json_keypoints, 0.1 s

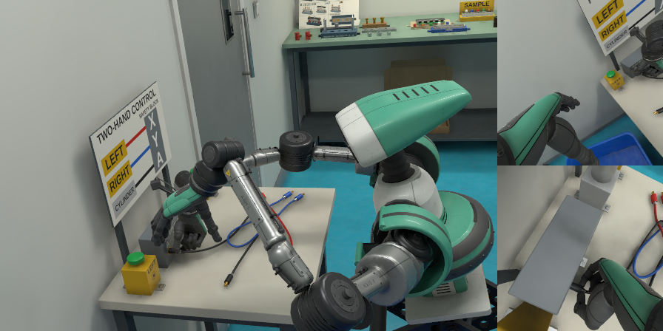R 678 32 32, 26 56 -79, -4 -81 -59, 0, tips 15 36 105, 18 58 108, 6 45 63, -10 42 56, -22 41 51. L 506 298 280, 0 0 -100, -100 0 0, 96, tips 15 12 123, 21 -106 124, 4 -106 125, -13 -107 122, -28 -104 102. Base. Camera 88 1185 892, 26 -86 -43, -96 -24 -12
{"right": {"points": [646.6, -35.2, 125.9, 678.2, 40.1, 37.5, 677.5, 23.7, 25.6], "thumb": [14.7, 36.2, 105.4], "index": [18.3, 58.1, 107.9], "middle": [6.4, 44.9, 63.0], "ring": [-9.9, 42.0, 56.0], "little": [-21.7, 41.5, 50.9]}, "left": {"points": [505.6, 298.0, 400.5, 447.9, 298.0, 280.3, 563.9, 298.1, 280.6], "thumb": [15.1, 12.0, 123.1], "index": [21.1, -105.7, 124.2], "middle": [4.0, -106.2, 125.3], "ring": [-12.5, -106.9, 121.5], "little": [-28.1, -104.4, 102.2]}, "base": [0.0, 0.0, 0.000]}

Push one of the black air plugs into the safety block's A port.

{"right": {"points": [643.7, -35.3, 125.5, 675.3, 40.0, 37.0, 674.6, 23.8, 25.2], "thumb": [15.7, 36.2, 105.4], "index": [18.3, 57.1, 107.9], "middle": [6.4, 45.0, 63.0], "ring": [-10.0, 42.2, 55.8], "little": [-21.4, 41.5, 50.7]}, "left": {"points": [509.4, 298.2, 398.7, 451.3, 298.2, 278.7, 567.3, 298.3, 278.7]}, "base": [0.4, 0.0, 0.000]}
